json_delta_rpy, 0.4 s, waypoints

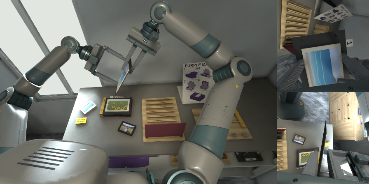R 544 -131 492, -9 57 -82, 26 81 53, 26. L 596 -99 435, -27 -81 -53, 33 -59 74, 114. Base. Camera 19 -142 907, 67 -3 -74, -12 -99 -6

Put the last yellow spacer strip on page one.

{"right": {"position": {"x": 2.9, "y": -15.1, "z": 14.9}, "rotation": {"roll": 0.0, "pitch": 0.2, "yaw": -0.5}}, "left": {"position": {"x": 0.1, "y": 9.8, "z": -17.4}, "rotation": {"roll": 0.8, "pitch": 0.2, "yaw": 1.0}, "grip": 0.79}, "base": {"forward": -0.1, "left": -0.1, "turn_left": 0.0}}
